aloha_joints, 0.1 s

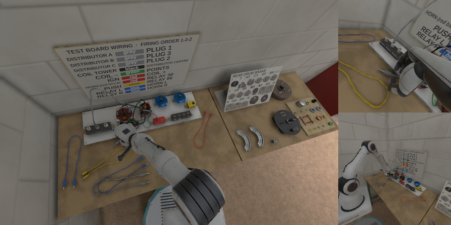R joints -32 37 110 -42 -16 53, 575 416 28, -2 20 -98, 81 57 10, 11, tips 24 43 155, 25 90 157, 9 62 106, -14 57 93, -31 55 85. Torso joints 539. Base. Camera 300 244 989, 42 -14 -89, -9 -99 11
[-0.566, 0.644, 1.917, -0.731, -0.283, 0.931, 0.08, 0.024, 0.043, 0.155, 0.025, 0.090, 0.157, 0.009, 0.062, 0.106, -0.014, 0.057, 0.093, -0.031, 0.055, 0.085, 0.539, 0.000, 0.000, 0.000]

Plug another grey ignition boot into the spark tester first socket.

[-0.567, 0.656, 1.907, -0.758, -0.297, 0.966, 0.09, 0.024, 0.043, 0.155, 0.025, 0.089, 0.156, 0.009, 0.062, 0.106, -0.014, 0.057, 0.093, -0.030, 0.055, 0.085, 0.539, 0.000, 0.000, 0.000]
